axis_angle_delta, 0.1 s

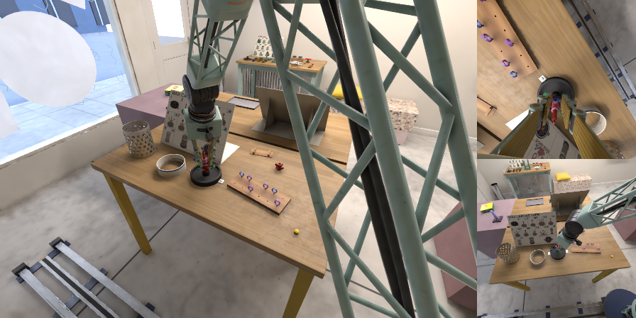R 770 362 127, 24 8 -97, -29 96 1, 27. Base. Camera 68 212 651, 80 1 -59, 2 -100 0

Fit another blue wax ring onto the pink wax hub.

position: -1.2 -1.3 2.0; rotation: 0.22 0.69 -0.69 2.2
base: 0.0 0.0 0.0
